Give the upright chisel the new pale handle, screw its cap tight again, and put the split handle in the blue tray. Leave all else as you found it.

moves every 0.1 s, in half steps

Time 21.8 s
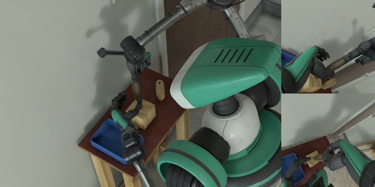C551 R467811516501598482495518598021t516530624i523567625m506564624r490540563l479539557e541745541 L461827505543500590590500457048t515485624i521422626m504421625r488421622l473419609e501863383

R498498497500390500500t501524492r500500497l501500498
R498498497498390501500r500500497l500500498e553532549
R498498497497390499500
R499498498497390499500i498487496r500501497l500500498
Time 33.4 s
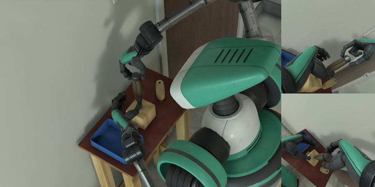C551 R467810516517598492409518538034t515522625i524571625m506572626r490540566l479539560e556747549 L461827505543500590590500457048t515485624i521422626m504421625r488421622l473419609e501863383

R501498502503610501500e443502483
R503498501503610501500
R503498501503610498500
R504500500502610496500e445478447
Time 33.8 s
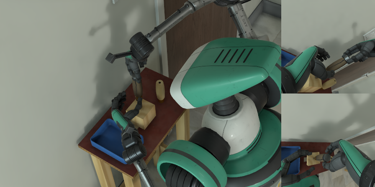C551 R467810516505598483466518592034t515522625i524571625m506572626r490540566l479539560e544745543 L461827505543500590590500457048t515485624i521422626m504421625r488421622l473419609e501863383

R504500500502610499500
R504500500502610499500e452492456
R503498498501610497500
R502498496502606499500
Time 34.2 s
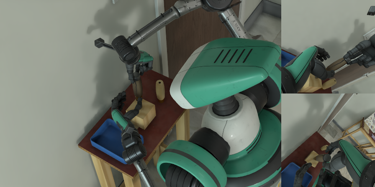C551 R467810516490598485554518582034t515522625i524571625m506572626r490540566l479539560e534743534 L461827505543500590590500457048t515485624i521422626m504421625r488421622l473419609e501863384

R503500498502572499500
R502500499499530498500e492500491
hold
hold
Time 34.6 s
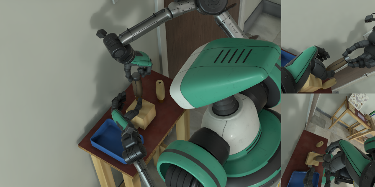C551 R467810516486598489578517560034t515522625i524571625m506572626r490540566l479539560e531744531 L461828505543500590590500457048t515485624i521422626m504421625r488421622l473419609e501863384

R500500500500498500500t500502500i500499500m500498500
Rt500506500i500495500m500494500
R500500500500498500500
R500500500500490500500t500502500i500495500m500494500
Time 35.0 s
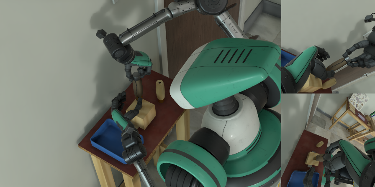C551 R467810516487598489577517561026t515526625i524566625m506567626r490540566l479539560e531744531 L461827504543500590590500457048t515485624i521422626m504421625r488421622l473419609e501863384

R500500500500452500500t500499500i500495500m500495500
R498500501500412500500t501510497i499497499m500495498r500501499l500500499
R499498503500394500500t502521494i499493498m499493497r500500497l500500497e538496528
R498498501498392501500t502529490i498490496m499492495l501500497
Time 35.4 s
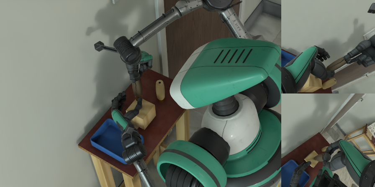C551 R467810516496598483525517595022t516528624i524566625m506564625r490540564l479539558e536743535 L461827504543500590590500457048t515485624i521422626m504421625r488421622l473419609e501864384

R497498499498392501500t502526491i498488496m499491496r500500497e548506541
R496498500500390500500i498486496m500490496r500500497l501501497
R497498499500390500500e552524550
R499498498498390501500t501524492r500500497
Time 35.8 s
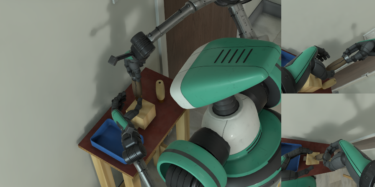C551 R467810516508598485456517588021t516529624i524566625m506563625r490540561l479540555e546747545 L461827504543500590590500457048t515485624i521422626m504421625r488421622l473419609e501863383

R498498497497390499500r500500497l500500498e549540550
R498498497499390498500
R500498496500390500500r500501497l500500498
R501498497497390499500e523554538
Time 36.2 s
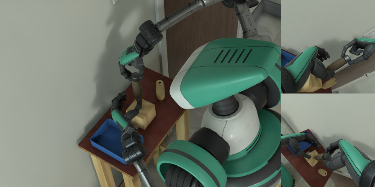C551 R466810516517599498403517517021t515529624i524566625m506564625r490540558l479540553e555757555 L461827505543500590590500457048t515485624i521422626m504421625r488421622l473419609e501863384

R502498496497390499500
R502498496497390499500r500501499l500501499e494546520
R502498496497390499500
R502498496496390498500
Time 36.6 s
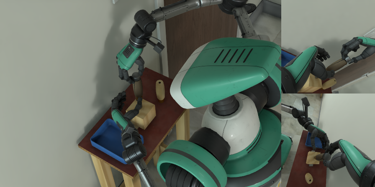C551 R467810516514599510415517449021t515529624i524566625m506564625r490541557l478541552e554767560 L461827505543500590590500457048t515485624i521422626m504421625r488421622l473419609e501863383

R502498496499388498500r499501499l500501499e451532497
R504498495499388498500t500521493i498487496m500492497
R505498497499388498500t500517495i498489497m500494498r499501499e441520484
R504498500499390498500t500519494i498488496m500493497r500501499
